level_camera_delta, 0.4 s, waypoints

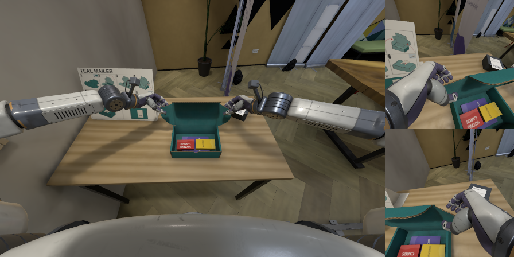R 159 423 443, -68 72 13, 28 9 96, 35, tips 15 22 124, 21 72 126, 4 73 125, -12 73 122, -28 75 109. L -134 425 453, 71 70 -6, 1 -8 -100, 36, tips 15 -21 124, 21 -72 125, 4 -72 125, -13 -73 121, -28 -75 109. Base. Head 0 52. Camera 1398, 0 79 62, 100 0 0

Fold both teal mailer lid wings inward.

R500499500500500500490t500505500i500493500m500495500r500494500l500496500 L500499500500500500491t500495500i500505500m500505500r500505500l500505500 B500500501 E502500
